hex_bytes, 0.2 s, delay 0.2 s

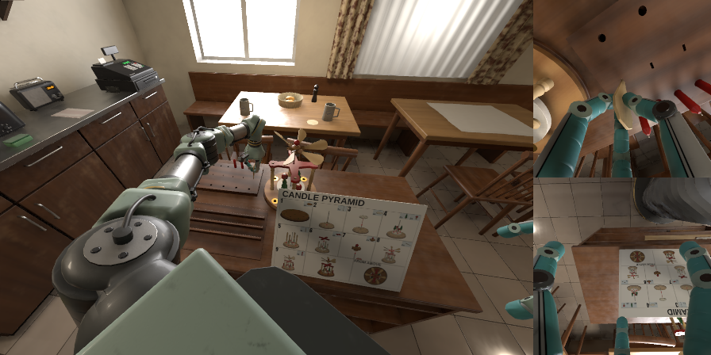R 399 278 74, 0 100 0, -77 0 64, 142, tips 0 -82 147, 71 41 147, -71 41 147. L -62 582 664, -6 100 2, -99 -6 14, 0, tips 0 9 148, 6 -5 146, -6 -5 146. Base. Head 40 44. Camera 669, 0 69 72, 100 0 0

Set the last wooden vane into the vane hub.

8008008008008008000008008008008008008008008008007FB7FC6D68397FF7E3FFF800800800800800800800800800800800800800800
